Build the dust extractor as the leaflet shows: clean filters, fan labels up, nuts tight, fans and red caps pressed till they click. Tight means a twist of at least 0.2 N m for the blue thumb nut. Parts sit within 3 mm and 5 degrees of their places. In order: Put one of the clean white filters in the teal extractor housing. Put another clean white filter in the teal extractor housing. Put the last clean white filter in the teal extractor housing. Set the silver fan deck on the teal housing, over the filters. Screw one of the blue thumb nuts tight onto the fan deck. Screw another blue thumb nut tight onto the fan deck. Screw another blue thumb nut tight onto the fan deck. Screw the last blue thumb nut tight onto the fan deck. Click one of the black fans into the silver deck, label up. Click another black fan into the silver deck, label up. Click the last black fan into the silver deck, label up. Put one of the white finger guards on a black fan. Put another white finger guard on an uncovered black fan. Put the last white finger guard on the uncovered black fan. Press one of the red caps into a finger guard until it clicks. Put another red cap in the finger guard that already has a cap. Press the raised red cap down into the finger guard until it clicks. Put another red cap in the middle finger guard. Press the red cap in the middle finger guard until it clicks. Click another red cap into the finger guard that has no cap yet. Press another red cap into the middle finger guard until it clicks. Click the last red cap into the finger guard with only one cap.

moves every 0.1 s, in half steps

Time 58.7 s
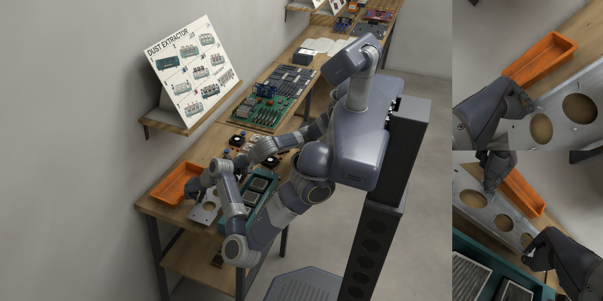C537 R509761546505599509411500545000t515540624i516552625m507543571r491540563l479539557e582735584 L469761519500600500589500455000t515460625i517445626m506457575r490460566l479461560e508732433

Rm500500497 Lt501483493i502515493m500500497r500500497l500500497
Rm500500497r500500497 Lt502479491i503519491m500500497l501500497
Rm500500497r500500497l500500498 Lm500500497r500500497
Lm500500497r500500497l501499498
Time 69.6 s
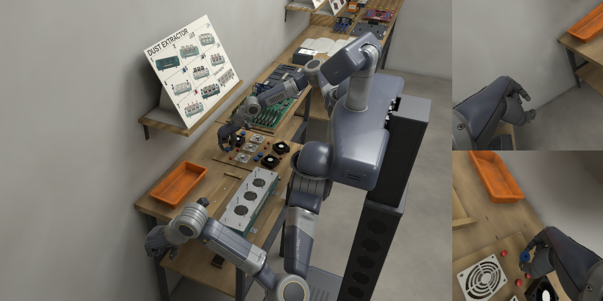C537 R497759601500600500400500493011t515527624i515561625m507544568r490540559l479539554e592674616 L452729429500600499589499455011t515471625i515435626m507456574r490460566l479461560e535717389

R507468437500488500500m500500497r500501498l500501498e492464496
R510468414500484500500e478458492
R511470400500482500500m500500497r500501498e474460490
R510472396500482500500e470466489
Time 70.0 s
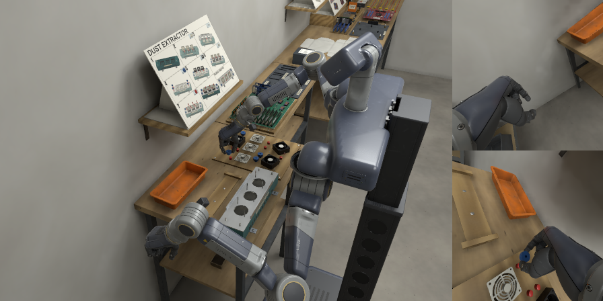C537 R499752584500600500402500482011t515527624i515561625m507544565r490541557l479540552e589665615 L452729429500600499589499455011t515471625i515435626m507456574r490460566l479461560e535717389

R511472397500482500500i502486496m500501498r499501499l500501499e470474489
R513470396500480500500e464476485
R511470395500480500500e462480485
R511472395500482500500r500502499e458486483
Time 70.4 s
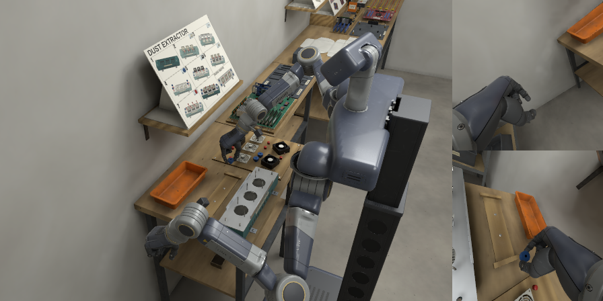C537 R501746561500600500405500468011t515527624i515561626m507545563r490541556l478541551e581659612 L452729429500600499589499455011t515471625i515435626m507456574r490460566l479461560e535717389

R511472397497482500500e455488480
R511472397497480500500
R513472396500480500500
R513474396500482500500e442490467
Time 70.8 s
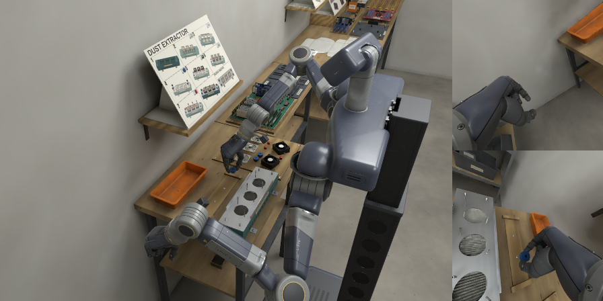C537 R503740538500600500411500454011t515527624i515561626m507545563r490543556l478541551e571657607 L452729429500600499589499455011t515471625i515435626m507456574r490460566l479461560e535717388

R511476397500482500500
R511478395500480500500
R511480395498482501500e436502454
R513484396497482500500e436500444
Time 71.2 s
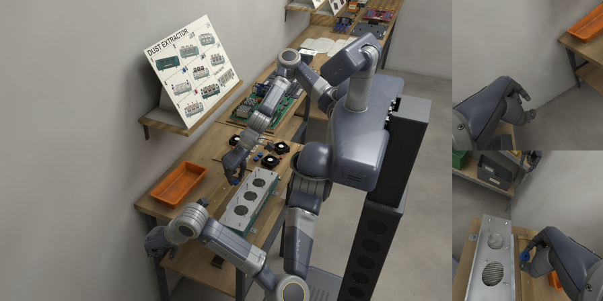C537 R505735514500600500418500442011t515527624i515561626m507545563r490543556l478541551e556656597 L452729429500600499589499455011t515471625i515435626m507456574r490460566l479461560e535717388

R513488396500482500500e436504439
R511500395500482500500e436514431
R512514399498482501500e439522426
R511534413498482501500
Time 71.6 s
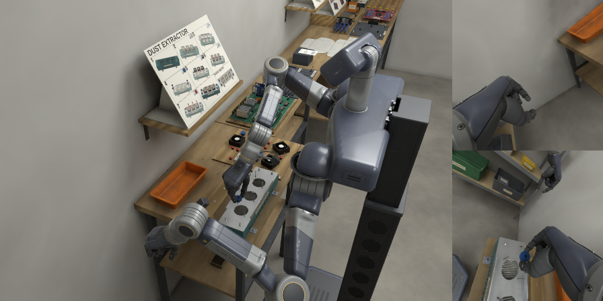C537 R507736491501600500427500431011t515527624i515561626m507545563r490543556l478541551e542658582 L452729429500600499589499455011t515471625i515435626m507456574r490460566l479461560e535717388

R509548433498484501500
R507546455498490501500
R505534475498494501500
R504518489
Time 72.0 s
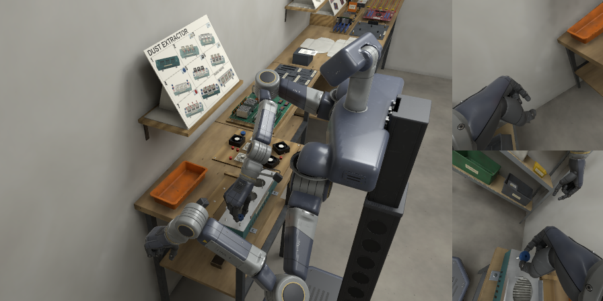C537 R508745480501600500434500425011t515527624i515561626m507545563r490543556l478541551e536667573 L452729429500600499589499455011t515471625i515435626m507456574r490460566l479461560e535717389

hold
R503500500500500500500
hold
R503498500
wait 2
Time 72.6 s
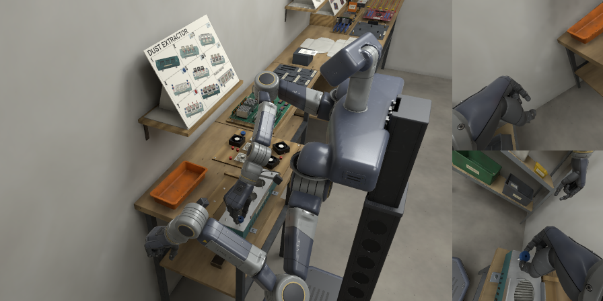C537 R508746479501600500434500425011t515527624i515561626m507545563r490543556l478541551e535668573 L452729429500600499589499455011t515471625i515435626m507456574r490460566l479461560e535717389

R504498502
R503498503
R503498503
hold
hold
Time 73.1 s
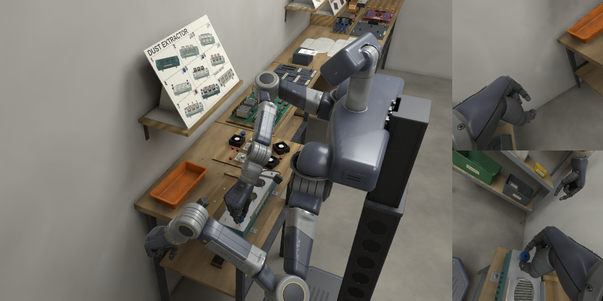C537 R508746480501600499434500425011t515527624i515561626m507545563r490543556l478541551e536668573 L452729429500600499589499455011t515471625i515435626m507456574r490460566l479461560e535717389

hold
R500502500499500498500
R500504500496500495500
R501508502e500502500
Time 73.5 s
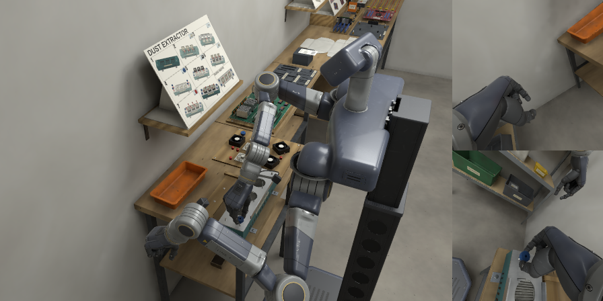C537 R508747479503600498434500425011t515527624i515561626m507545563r490543556l478541551e536668574 L452729429500600499589499455011t515471625i515435626m507456574r490460566l479461560e535717389

R501508502
R503508500
R503510500
R503510500t503515496
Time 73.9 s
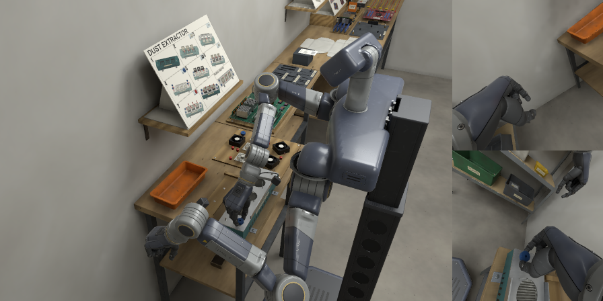C537 R508749479503600498434500425011t515527624i515561626m507545563r490543556l478541551e535669573 L452729429500600499589499455011t515471625i515435626m507456574r490460566l479461560e535717388

R503508500500506500500
R506506501502538499500e496560498 Le497500503
R504502499502572499500e492592484 Le503496497
R503502500502594499500
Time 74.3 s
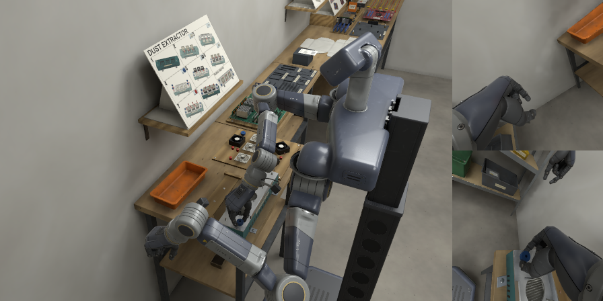C537 R508750480503600498411502454011t514528624i515561626m507545563r490543556l478541551e534680572 L452729429500600499589499455011t515471625i515435626m507456574r490460566l479461560e535717388

R503502500502604499500e475542419
R504498499503580500500
R504492499503538500500
R504492499
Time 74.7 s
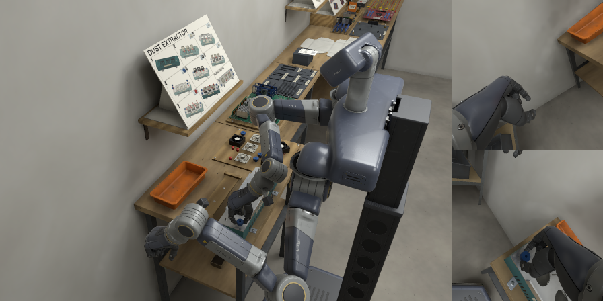C537 R508750480502600498400502499011t514528624i515562626m507545563r490543556l478541551e531686560 L452729429500600500589499455011t515471625i515435626m507456574r490460566l479461560e535717388

hold
hold
hold
Rt504514496
R506498501503500503500t502507499i501493498
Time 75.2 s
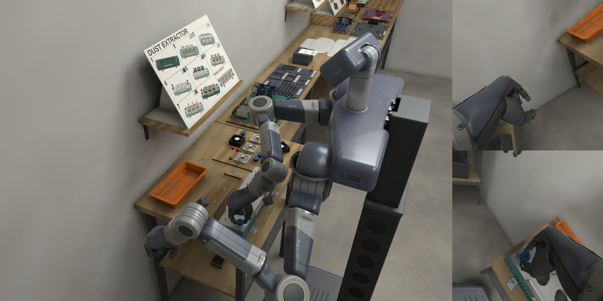C537 R508750480502600498400502499011t514528624i515562626m507545563r490543556l478541551e531686559 L452729429500600499589499455011t515471625i515435626m507456574r490460566l479461560e535717388

R506500501504500505500t500499500i500501500
R506500501t500498500i500502500
R507500502t500497500i500502500
R522502511t500496500i500503500
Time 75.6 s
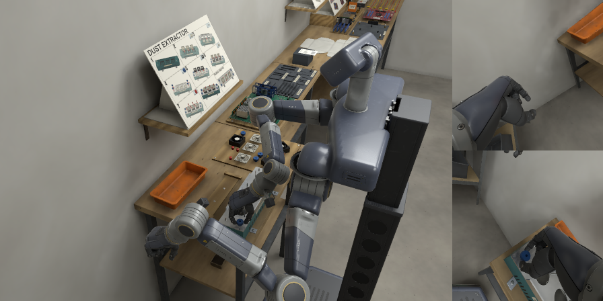C537 R508750480500600500400500499014t514526624i515565626m507545563r490543556l478541551e530686558 L452729429500600499589499455011t515471625i515435626m507456574r490460566l479461560e535717388

R537502519t500495500i500507499m500499503r500498502l500499502
R546502524t501499500m500498507r500499504l500499503e504500515
R549502522i501497498m500498508r500497505l501497504e503500510
R535500495i501491498m499500506r500499506l501499505e497500487
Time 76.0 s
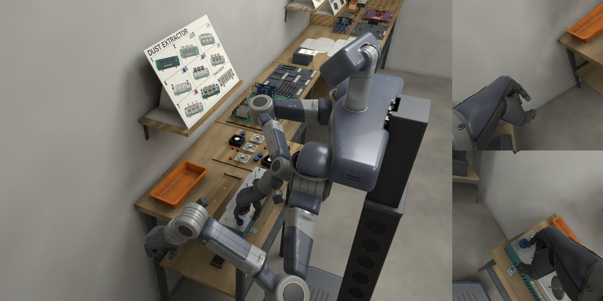C537 R515750484500600500400500499023t515523624i514579626m507543568r490542559l478540553e531686561 L452729429501600499589499455011t515471625i515435626m507456574r490460566l479461560e535717388

R512500467i501490498m499501505r500500504
R489498449i501494499m500500502r500500504l500500503
R473498445m500500502
R464502475i500505502r500500502l500500502
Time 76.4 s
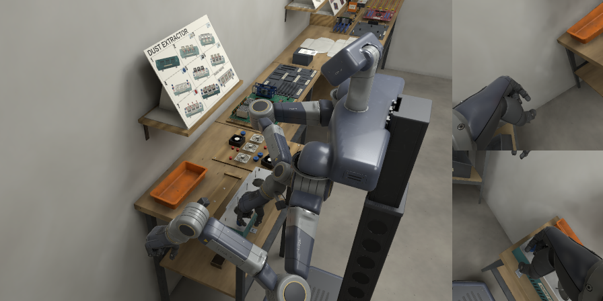C537 R515750476500600500400500499015t515524624i516565623m506543573r490540565l479539558e530687553 L452729429500600499589499455011t515471625i515435626m507456574r490460566l479461560e535717388

R472502510i500505502r500500501
R494498536m500500501r500500501e505494532
R517498546i499502501e507492540
R534500544501500502500e507492533
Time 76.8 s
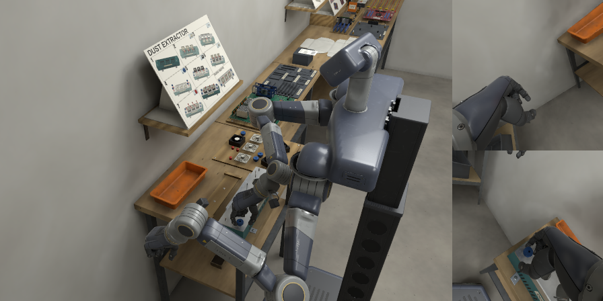C537 R512750480500600499400500499021t515524624i516578626m506543574r490540566l479539559e531686559 L452729429500600499589499455011t515471625i515435626m507456574r490460566l479461560e535717388

R544500531i499491499e505500519
R533500496i501488498
R512500464i501490498
R491500448i501494499
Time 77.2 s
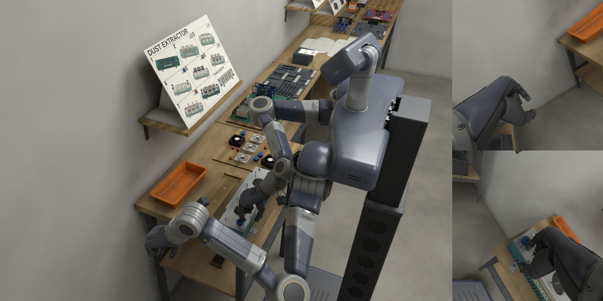C537 R517750482500600500400500499015t515524624i515564624m506543574r490540566l479539560e531687558 L452729429500600499589499454011t515471625i515435626m507456574r490460566l479461560e535717388

R474500446
R465502477i499506502e496492483
R474500509i499506502e500490510
R494498536i500505501e505494535
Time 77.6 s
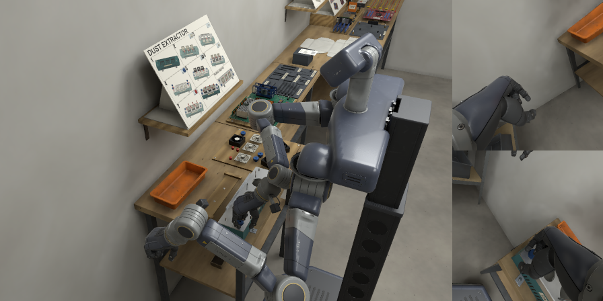C537 R511750476500600500400500499016t515524624i515566625m506543574r490540566l479539560e530686554 L452729428501600500589499455011t515471625i515435626m507456574r490460566l479461560e535717388

R515498547
R532500549i499500499
R547500531i499492499
R535500495i500489499
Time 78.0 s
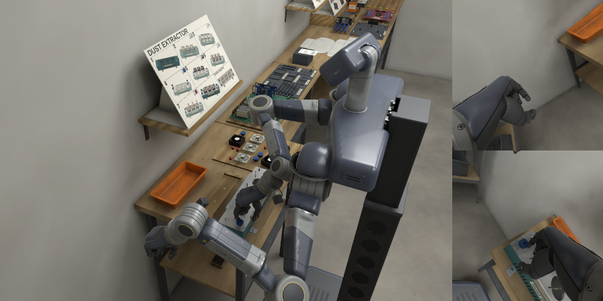C537 R516750484500600500400500499020t515524624i514575626m506543574r490540566l479539560e531687562 L452729429500600499589499454011t515471625i515435626m507456574r490460566l479461560e535717388

R512500464i501491499
R491500448i501496499e490502451
R474500446e492498452
R465502477i499509502e496494483
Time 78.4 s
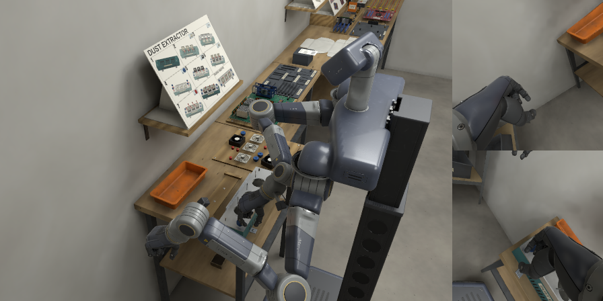C537 R515750476500600500400500499014t515524624i516563624m506543574r490540566l479539560e530687553 L452729429500600499589500455011t515471625i515435626m507456574r490460566l479461560e535717388

R474502509i499508502
R494498536i500503501
R515498547i500501500
R534500544
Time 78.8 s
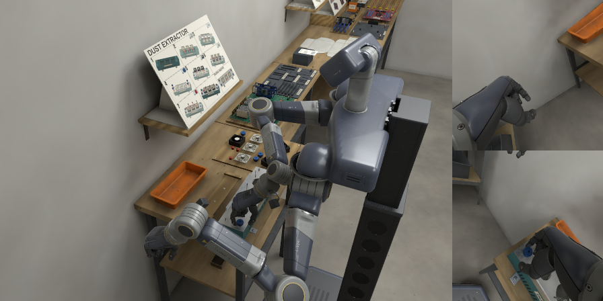C537 R512750481499600500400499499021t515524624i516577626m506543574r490540566l479539560e531687559 L452729429500600499589499455011t515471625i515435626m507456574r490460566l479461560e535717388

R546500527i499492499
R535500495i501489499e497498487
R512500464i501490499
R489500449
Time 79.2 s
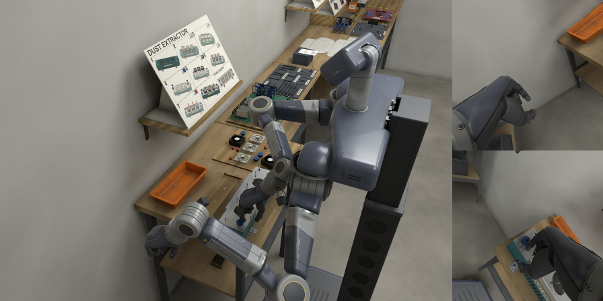C537 R517750482500600500400500499015t515524624i515564624m506543574r490540566l479539560e531687558 L452729429500600499589499454011t515471625i515435626m507456574r490460566l479461560e535717388

R474500446
R467502476i500507501
R471502509i500507501
R477498529e503488526
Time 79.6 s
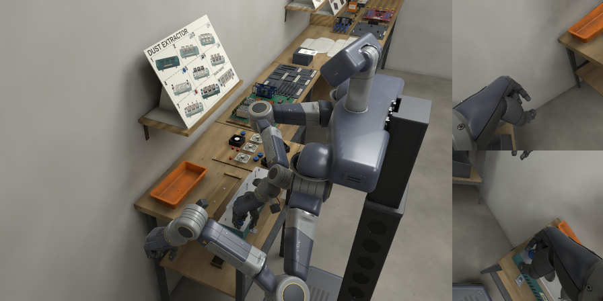C537 R511751476500600500400500499016t515524624i516567625m506543574r490540566l479539560e530688554 L452729428501600500589499455011t515471625i515435626m507456574r490460566l479461560e535717388

R483496530i499503501e503486526
R491496518e503494516
Re501500504
hold
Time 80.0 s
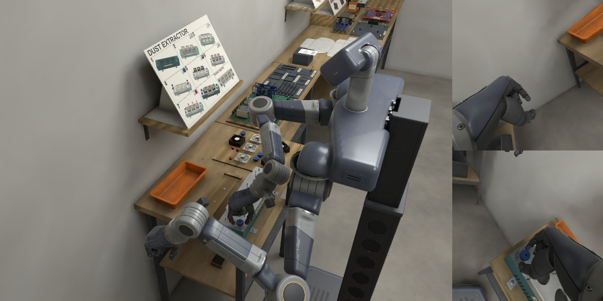C537 R508750480500600500400500499018t515524624i515570626m506543574r490540566l479539560e530686558 L452729429500600499589499454011t515471625i515435626m507456574r490460566l479461560e535717388

hold
R519498510
R538500521
R546500524
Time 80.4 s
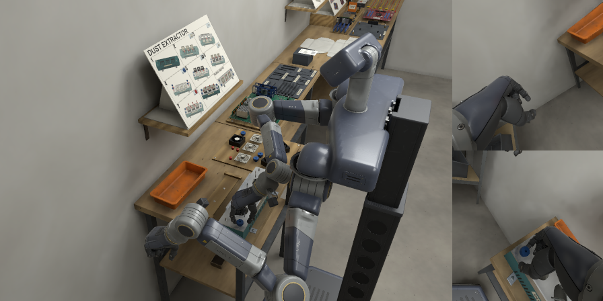C537 R511750482499600500400499499020t515524624i515575626m506543574r490540566l479539560e531687560 L452729429500600499589499455011t515471625i515435626m507456574r490460566l479461560e535717388

R546502521
R533502493i501491499
R513500466i502492499
R490500451i501496499e490500451
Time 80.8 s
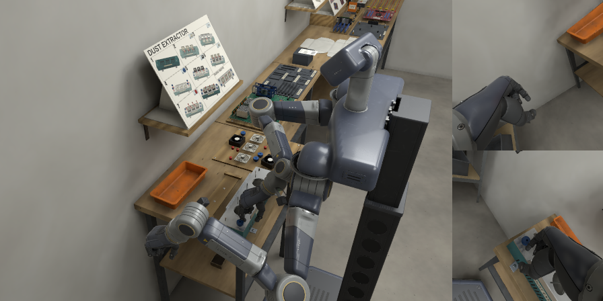C537 R518750482500600500400500499015t515524624i515565625m506543574r490540566l479539560e531688558 L452729429500600499589499454011t515471625i515435626m507456574r490460566l479461560e535717388

R471500449e491494455
R464502478i500508501
R472502510i499508501
R494498536i500504501
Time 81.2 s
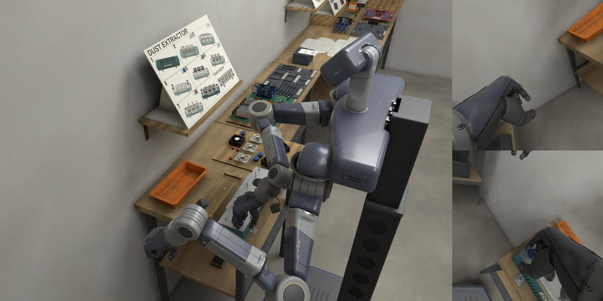C537 R511751476500600500400500499017t515524624i516569625m506543574r490540566l479539560e530687554 L452729428501600500589499455011t515471625i515435626m507456574r490460566l479461560e535717388

R517498546i499501501
R534500544i499497500e508498535
R544500528502500499500i499491499e504498517
R532500495i501489498e497502487
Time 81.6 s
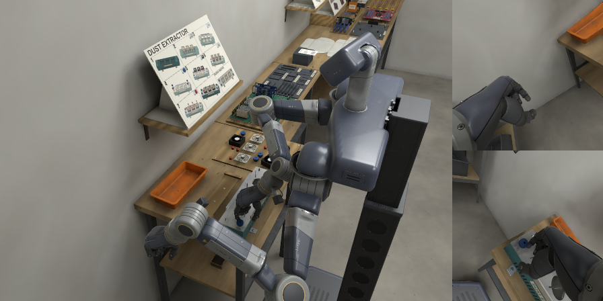C537 R516751484500600500400500499020t515524624i514574626m506543574r490540566l479539560e531687562 L452729429500600499589499454011t515471625i515435626m507456574r490460566l479461560e535717388

R510500465i501491499e491502461
R489500449i501497500e490502454
R472502448i500504501e493504457
R467502476i499510502e497500484
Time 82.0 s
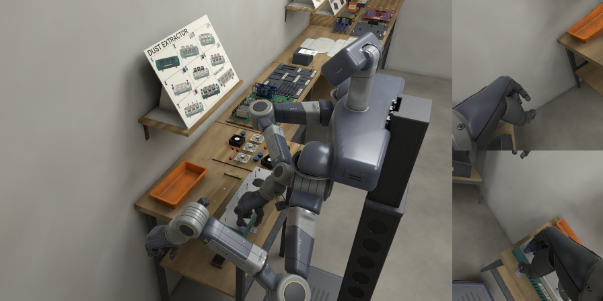C537 R515751476500600500400500499014t515524624i516562624m506543574r490540566l479539560e530688553 L452729429500600499589500455011t515471625i515435626m507456574r490460566l479461560e535717388

R474502509i499509501e501496514
R494498536i500504501
R515498547i500501500
R534500544
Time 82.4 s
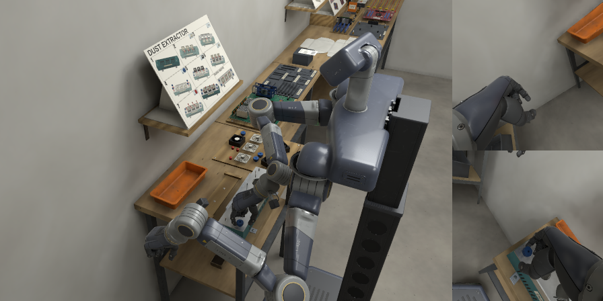C537 R512751481500600500400500498021t515524624i516577626m506543574r490540566l479539560e531687559 L452729429500600499589499455011t515471625i515435626m507456574r490460566l479461560e535717388

R546500527i499491499
R533500493i501490499e497502487
R513500469i501492499e491498464
R504500471i501498500
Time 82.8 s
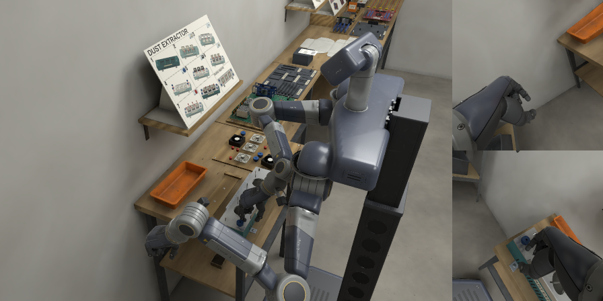C537 R518751482500600500400500499015t515524624i515565624m506543574r490540566l479539560e531688558 L452729429500600499589499454011t515471625i515435626m507456574r490460566l479461560e535717388

hold
Ri500506501
Ri500508501
Ri500510501
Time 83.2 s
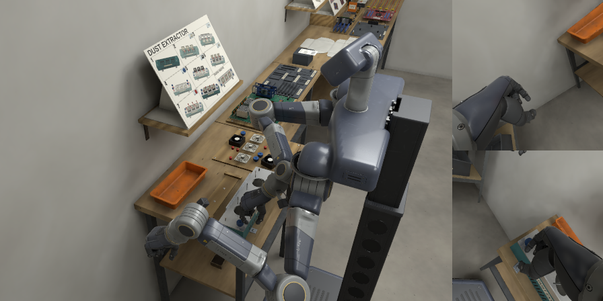C537 R518751480500600500400500499014t515524624i516563624m506543574r490540566l479539560e530688557 L452729429500600499589499455011t515471625i515435626m507456574r490460566l479461560e535717388

R496500495i499511502
R484500477i499512502
R468502461i499513502
R464502478i499516503
